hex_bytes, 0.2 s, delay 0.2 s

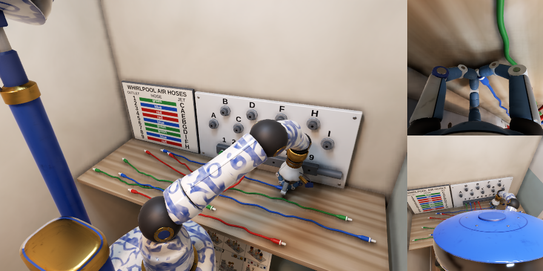R 281 772 847, -9 99 15, -100 -9 0, 4, tips 0 -4 130, 13 8 131, -9 3 129. Base. Camera 1655, -4 50 86, 100 7 0

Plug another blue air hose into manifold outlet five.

800800800800800800F7680073E84A88184A85776B85785C800800800
